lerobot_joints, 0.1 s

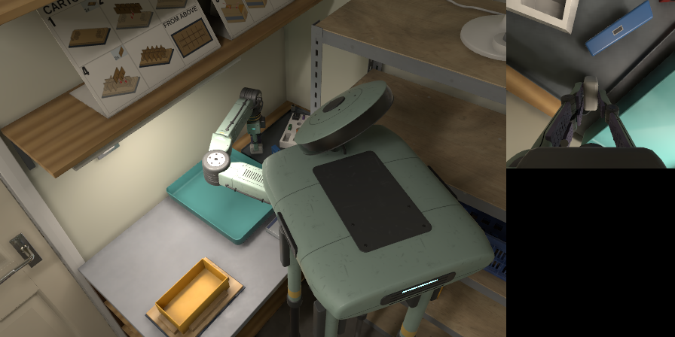R joints -54 97 86 96 -97 -93 67, 754 55 63, 0 0 -100, -95 33 0, 23. Torso joints 618. Base. Camera -563 380 1300, 68 -15 -71, -30 -95 -9
{"j1.pos": -54.4, "j2.pos": 96.7, "j3.pos": 85.6, "j4.pos": 95.9, "j5.pos": -97.1, "j6.pos": -93.4, "j7.pos": 67.0, "grip.pos": 19, "t1.pos": 618.3, "forward.pos": 0.0, "left.pos": 0.0, "turn_left.pos": 0.0}

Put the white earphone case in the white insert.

{"j1.pos": -54.1, "j2.pos": 98.7, "j3.pos": 83.1, "j4.pos": 94.7, "j5.pos": -99.3, "j6.pos": -95.8, "j7.pos": 67.1, "grip.pos": 15, "t1.pos": 618.2, "forward.pos": -0.1, "left.pos": 0.0, "turn_left.pos": 0.0}
